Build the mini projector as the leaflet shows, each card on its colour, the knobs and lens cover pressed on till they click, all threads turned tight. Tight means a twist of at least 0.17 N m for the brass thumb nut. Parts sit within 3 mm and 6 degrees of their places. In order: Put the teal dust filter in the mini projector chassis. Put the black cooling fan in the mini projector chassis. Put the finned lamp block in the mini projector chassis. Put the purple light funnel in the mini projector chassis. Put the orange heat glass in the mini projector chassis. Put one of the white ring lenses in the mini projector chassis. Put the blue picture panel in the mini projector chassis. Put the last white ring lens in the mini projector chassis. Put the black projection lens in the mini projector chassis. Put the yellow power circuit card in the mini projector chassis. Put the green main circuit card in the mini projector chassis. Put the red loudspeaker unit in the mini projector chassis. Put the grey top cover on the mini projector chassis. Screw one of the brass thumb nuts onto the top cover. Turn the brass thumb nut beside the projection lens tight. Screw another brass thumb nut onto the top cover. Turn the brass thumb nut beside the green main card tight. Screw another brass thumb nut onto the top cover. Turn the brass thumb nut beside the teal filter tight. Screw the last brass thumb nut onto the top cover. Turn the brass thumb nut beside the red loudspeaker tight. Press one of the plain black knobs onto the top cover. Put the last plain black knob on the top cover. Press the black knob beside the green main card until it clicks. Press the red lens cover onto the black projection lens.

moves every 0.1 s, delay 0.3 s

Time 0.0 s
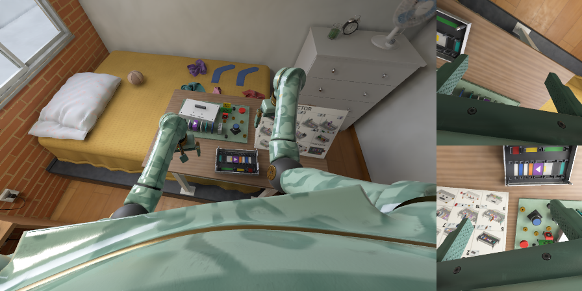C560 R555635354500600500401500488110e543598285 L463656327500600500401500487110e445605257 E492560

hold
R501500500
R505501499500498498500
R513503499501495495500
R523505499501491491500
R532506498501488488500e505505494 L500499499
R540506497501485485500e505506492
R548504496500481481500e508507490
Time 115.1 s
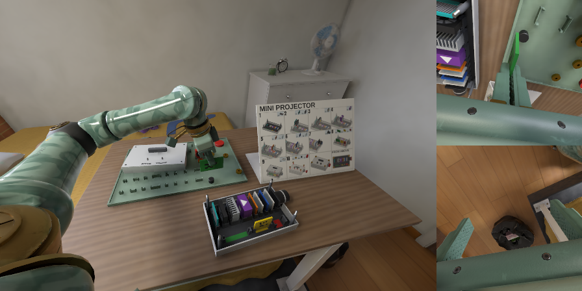C535 R630576221500600500400500503110e615543154 L495587346524597508475499597003e413551330 E536535

L520500441500499500500
L517500449
L513500460499499500500
L510500471
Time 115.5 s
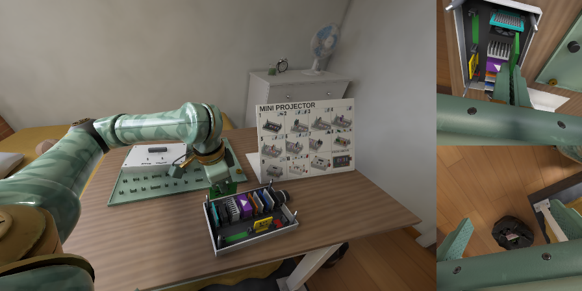C535 R630576221500600500400500503110e615543154 L504588320524597507473499596003e421551333 E536535

L505500484
L502500493
hold
hold
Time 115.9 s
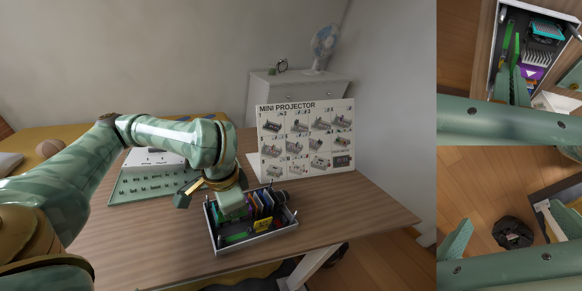C535 R630576221500600500400500503110e615543154 L509588305523597507472499596003e435549337 E536535

L503508501
L505518502
L506526502500500499500
L506528501
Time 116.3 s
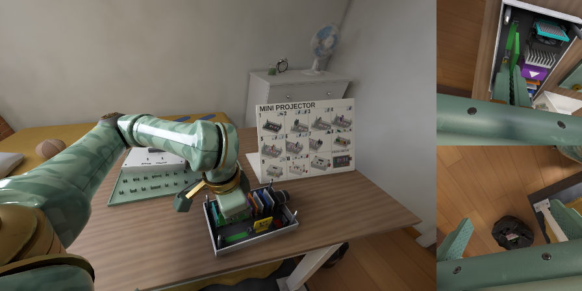C535 R630576221500600500400500503110e615543154 L510588304524597507472500596003e436549337 E536535

L504526500
L502522500
L500519500
L500517500
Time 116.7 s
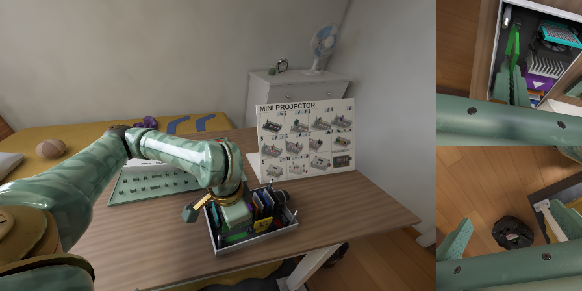C535 R630576221500600500400500503110e615543154 L512599305524597507472500596003e437557336 E536535

L500515500
L500514500
L499509500
hold
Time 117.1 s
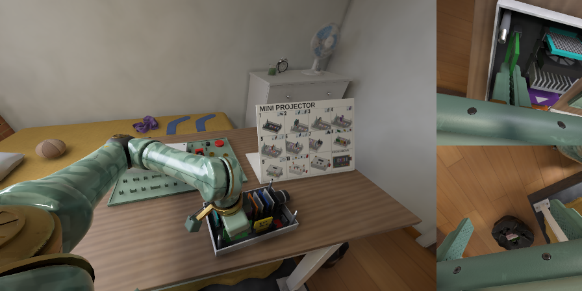C535 R630576221500600500400500503110e615543154 L513607305524597507472500596003e436563335 E536535

hold
hold
hold
L499500499500500500510
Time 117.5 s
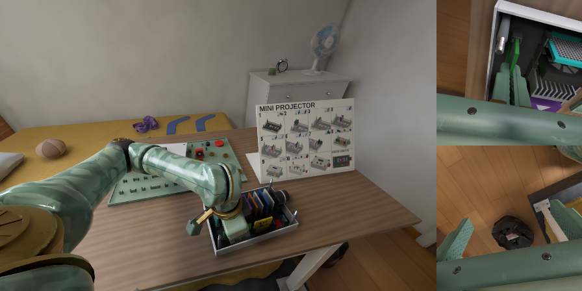C535 R630576221500600500400500503110e615543154 L512610305524597507472500596003e435566334 E536535

L500500499500500500507
hold
L500499500
L499497500
L499486500
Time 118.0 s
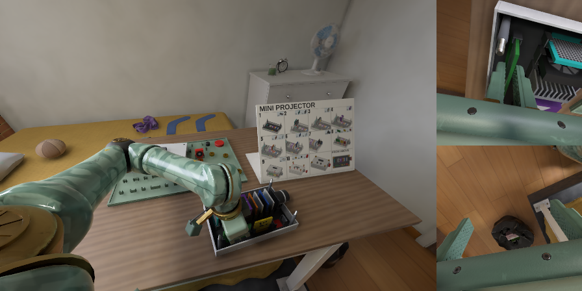C535 R630576221500600500400500503110e615543154 L512610305524597507472500596009e435566334 E536535

L499474503
L494466516500501501500
L487466532499501503500e480476501
L480476548499501504500
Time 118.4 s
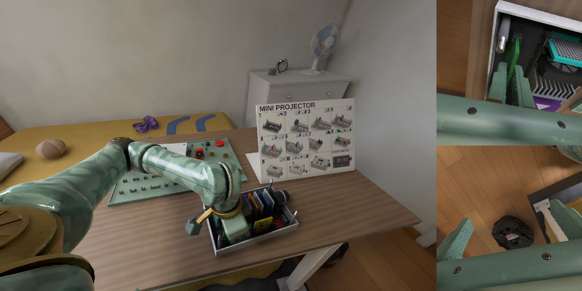C535 R630576221500600500400500503110e615543154 L512608305524597507472500596009e436564334 E536535

L476488558499501505521
L475496562499501505500
L475499563499502505500
L475501563499502505500
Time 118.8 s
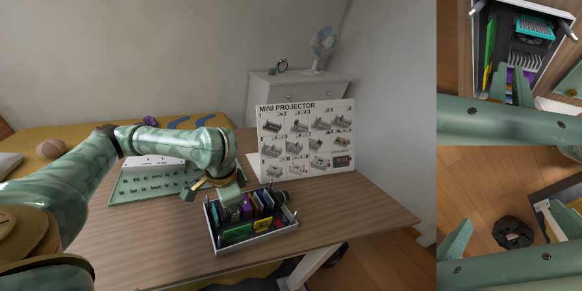C535 R630577221500600500400500503110e615543154 L508596317521598506473500596009e428555335 E536535

L475501563499501505500
L474500563500501506500
L474500563500501506500
L475500562500502505500
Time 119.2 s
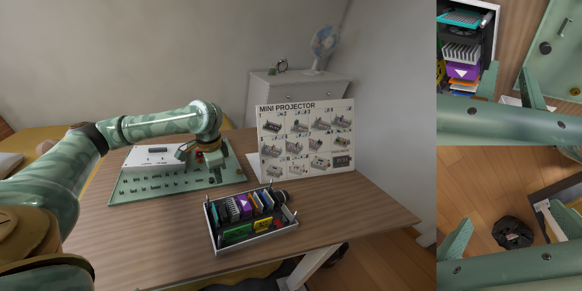C535 R630577221500600500400500503110e615543154 L498595343514599503475501597030e419553332 E536535

L476501561500502505500
L478502556500501505500
L482503548501501504500
L487507535501501504500
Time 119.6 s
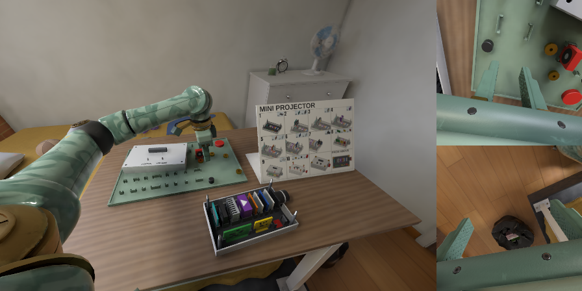C535 R630577221500600500400500503110e615543154 L487595370507600501477501597030e422552333 E536535

L491510523
L496508512
hold
hold
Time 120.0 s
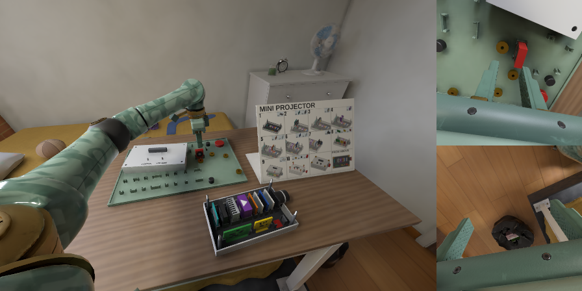C535 R630577221500600500400500503110e615543154 L479596390502600499479501598030e432552336 E536535

hold
hold
hold
L500513499
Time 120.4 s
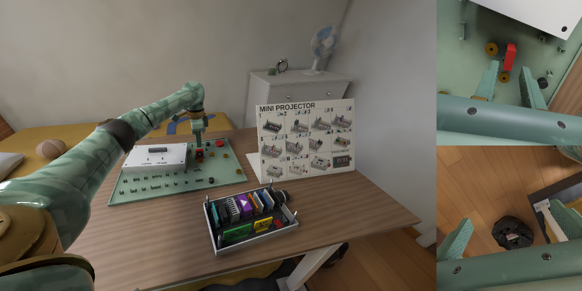C535 R630577221500600500400500503110e615543154 L478598393501600500479500598030e434553336 E536535

L500526499
L500529500
L500523500
L499513500
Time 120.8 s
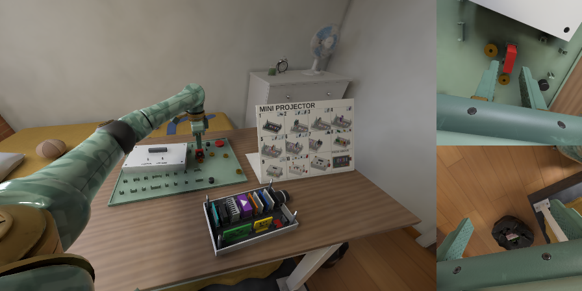C535 R630577221500600500400500503110e615543154 L478602393500600500479500598030e434554336 E536535

hold
hold
L500499499500500500470
hold
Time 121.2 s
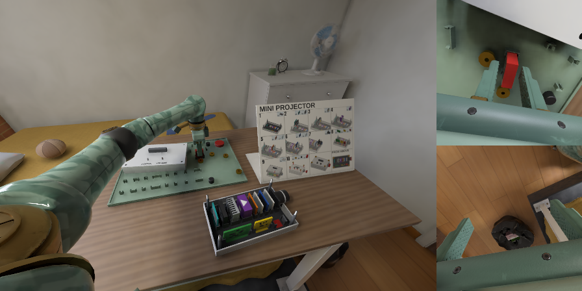C535 R630577221500600500400500503110e615543154 L478610393500600500479500598030e434558335 E536535

hold
hold
hold
hold
L500487500
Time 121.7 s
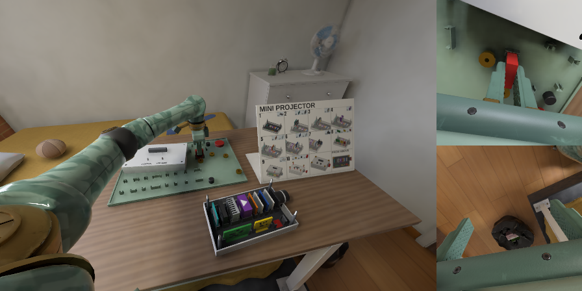C535 R630577221500600500400500503110e615543154 L478610393500600500479500598013e434558335 E536535

L501472499
L505459493
L513455484500499500500
L525462470
L535474458499499500500
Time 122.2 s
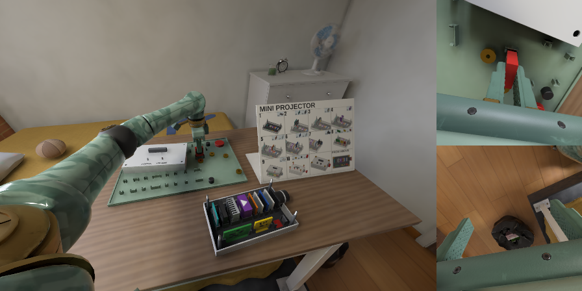C535 R630577221500600500400500503110e615543154 L478605393500600500479500598013e434556336 E536535

L541487451499499501500
L543494449499499500500
L544498448499499500500
L544500447499498500500
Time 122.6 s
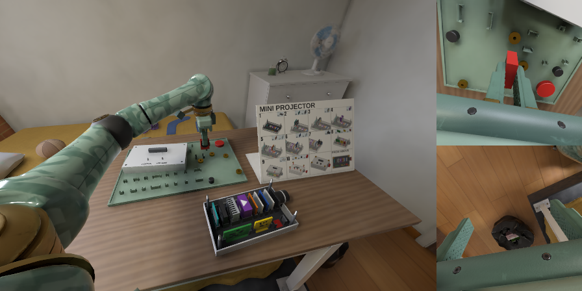C535 R630577221500600500400500503110e615543154 L488590382500600501478499598013e433550337 E536535

L545501447
L545501447499499500500e532498503
L544500448499499500500e536499501
L543500449e538498499
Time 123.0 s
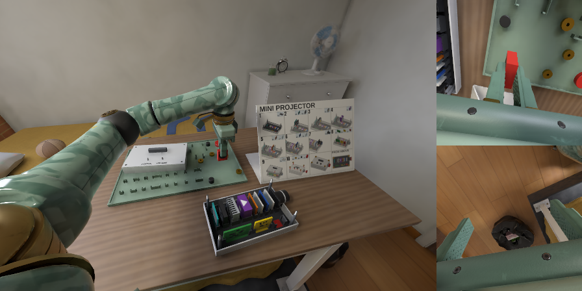C535 R630577221500600500400500503110e615543154 L505588361500600501476499597013e438547338 E536535

L543500448500499499500e542496497
L542501450500498499500e543496495
L538500455e541496493
L533500462
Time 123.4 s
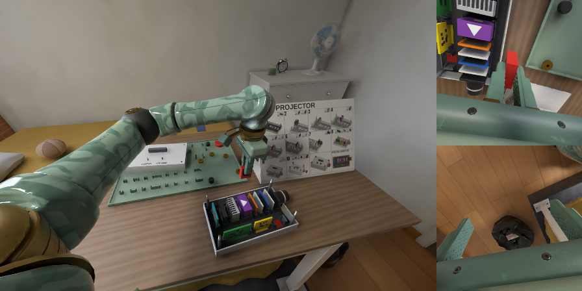C535 R630577221500600500400500503110e615543154 L524589339499600500474500597013e453546338 E536535

L525500470
L518500478
L509499488500499500500
L503499496
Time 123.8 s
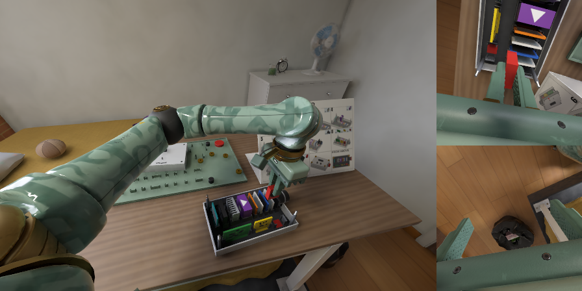C535 R630577221500600500400500503110e615543154 L540589320500600501472499596013e470544335 E536535

hold
hold
L500509500
L500518500
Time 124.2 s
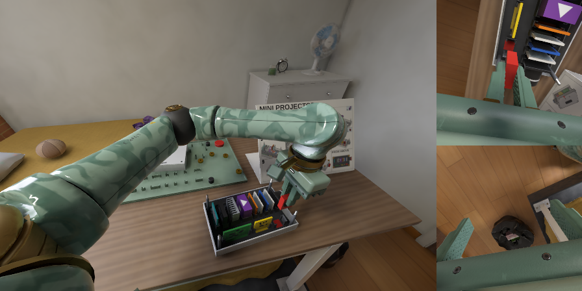C535 R630577221500600500400500503110e615543154 L545589314500600500472499596013e476543333 E536535

L501526501500500499500
L501528501
L500527500e498524497
L499523500
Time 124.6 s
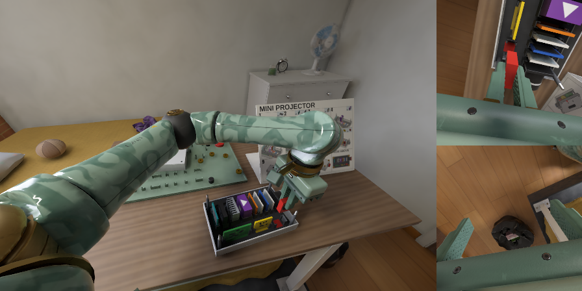C535 R630577221500600500400500503110e615543154 L545594314500600500472500596013e476546333 E536535

L500519500
L500517500
L500516500
L501516500500500499500
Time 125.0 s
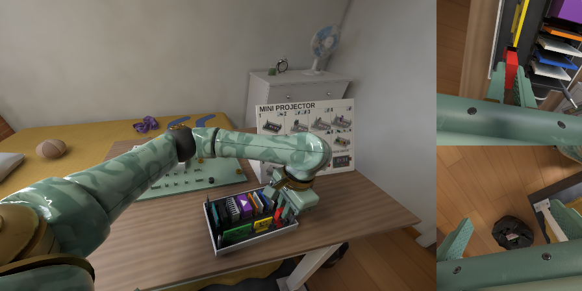C535 R630577221500600500400500503110e615543154 L545605315500600500472500596013e475555332 E536535

L500509500
L500502500
hold
hold
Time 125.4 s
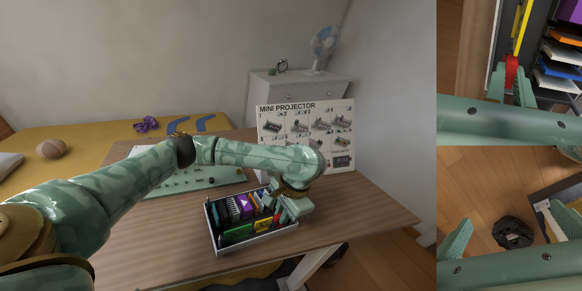C535 R630577221500600500400500503110e616543154 L545612315501600500472500596013e475560331 E536535

hold
hold
hold
hold
